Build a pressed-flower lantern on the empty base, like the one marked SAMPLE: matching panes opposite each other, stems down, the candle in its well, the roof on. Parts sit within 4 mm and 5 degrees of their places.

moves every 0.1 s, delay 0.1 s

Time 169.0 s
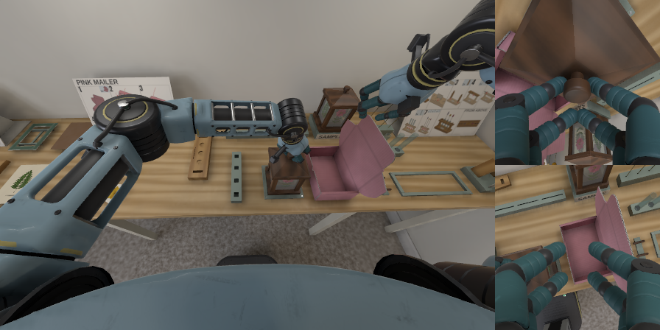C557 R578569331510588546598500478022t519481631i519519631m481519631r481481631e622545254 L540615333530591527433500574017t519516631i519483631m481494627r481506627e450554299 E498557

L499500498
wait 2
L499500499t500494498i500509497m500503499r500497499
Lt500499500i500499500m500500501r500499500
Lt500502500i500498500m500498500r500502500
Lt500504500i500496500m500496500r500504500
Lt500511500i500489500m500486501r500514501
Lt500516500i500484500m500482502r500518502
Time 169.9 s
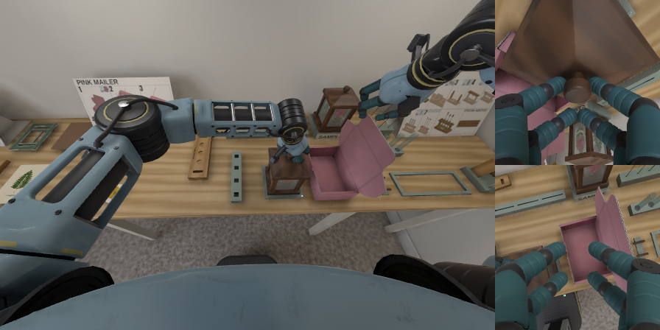C557 R578569331510588546598500478022t519481631i519519631m481519631r481481631e622545254 L540615333530591527433500574022t519519631i519481630m481491628r481509628e450554299 E498557

Lt500511500i500487500m500483502r500517502
Lt500503500i500496500m500489502r500511502
hold
Li500502501m500497501r500503501
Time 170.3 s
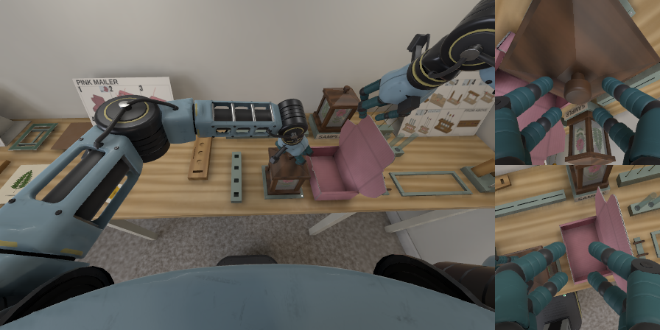C557 R578569331510588546598500478022t519481631i519519631m481519631r481481631e622545254 L540615333530591527433500574046t519531631i519468631m481472631r481528630e450554299 E498557

L499494499
L499484499r500502500
L497471499i500501500m500499500
L495460499
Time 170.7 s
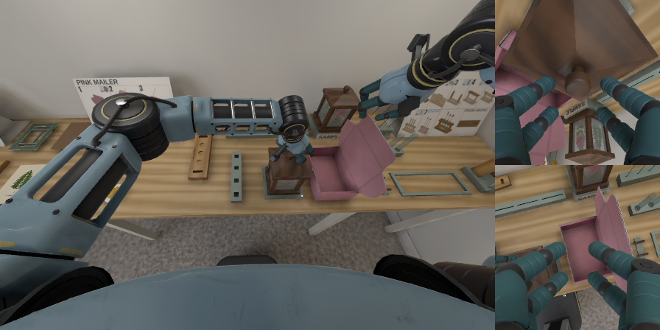C557 R578569331510588546598500478022t519481631i519519631m481519631r481481631e622545254 L540611333530591527433500574045t519531631i519470631m481471631r481530631e449552299 E498557

L484456502
L467458507
L453464511
L447469513
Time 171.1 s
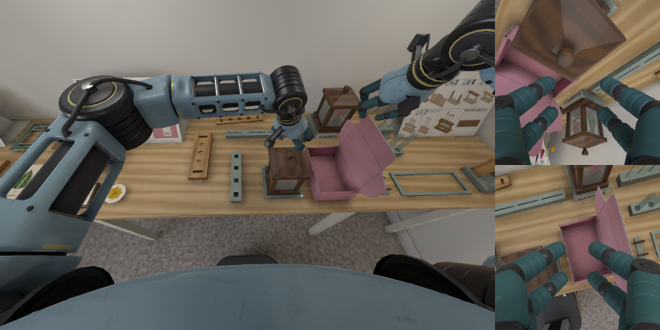C557 R578569331510588546598500478022t519481631i519519631m481519631r481481631e622545254 L530596335530591528433500574044t519531631i519470631m481470631r481530631e439545300 E498557

L453475511
L464482508
L478489504
L489495501
